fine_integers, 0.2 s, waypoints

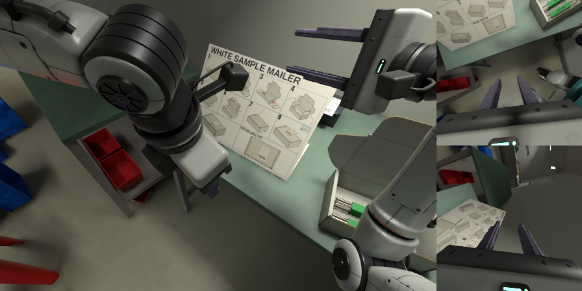R 541 -136 393, 79 55 -26, 37 -9 93, 52. L 344 38 247, 18 -12 -98, -72 -69 -5, 45. Base. Head 2 50. Camera 147 3 582, 64 2 -76, 3 -100 0
54135,-13590,39295,12967,17973,16073,5156,34385,3830,24728,28411,-12130,3354,4548,0,0,0,348,8711

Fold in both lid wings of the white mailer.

54168,-13694,39273,13044,17978,16026,5156,34392,3630,24728,28419,-12118,3193,4548,152,2,-544,324,8716
